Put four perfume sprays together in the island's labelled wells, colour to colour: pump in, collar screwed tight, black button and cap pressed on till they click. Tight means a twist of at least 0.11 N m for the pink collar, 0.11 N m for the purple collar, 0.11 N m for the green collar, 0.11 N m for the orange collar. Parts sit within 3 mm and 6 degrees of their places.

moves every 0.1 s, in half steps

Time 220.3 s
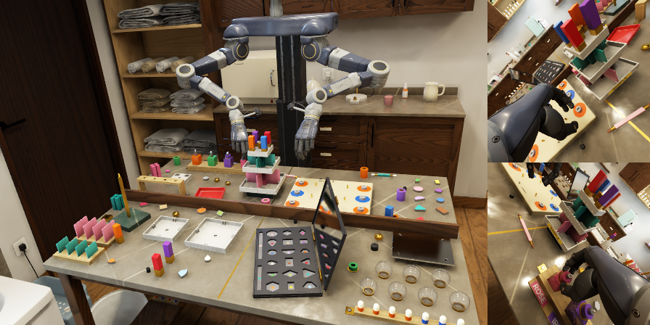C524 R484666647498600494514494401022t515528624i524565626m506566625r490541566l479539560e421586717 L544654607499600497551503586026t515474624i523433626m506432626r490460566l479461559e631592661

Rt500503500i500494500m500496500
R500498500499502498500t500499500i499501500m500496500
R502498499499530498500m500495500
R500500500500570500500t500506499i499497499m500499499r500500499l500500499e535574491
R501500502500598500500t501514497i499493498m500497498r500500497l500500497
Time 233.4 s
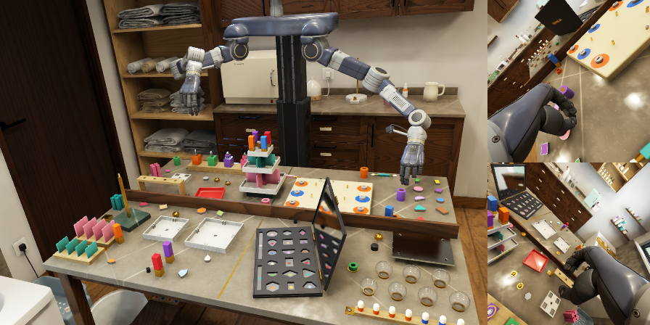C524 R439607634497600495482495402034t515522624i524571625m507572626r490540566l478539560e413579731 L637675579498600496550504586005t515465624i524447626m507444625r490459560l479459554e633599671

L478418514500506500500r499499499e537456530
L454434524500512500500e531462532
L429458532500516500500e522476532
L412476538500520500500e515488530
L401486544500522500500e511492526
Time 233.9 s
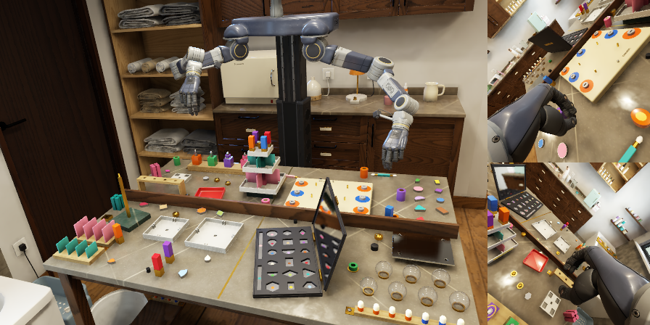C524 R439607634497600495482495402034t515522624i524571625m507572626r490540566l478539560e413579731 L620662586498600497562504579005t515465624i524447626m507444625r490459559l478459554e641591680

L399490548501524502500e508494518
L399492548501524502500e505494511
L396492547501524502500e503494503
L398490546500524500500e501494497
L398490546500524500500e500492489
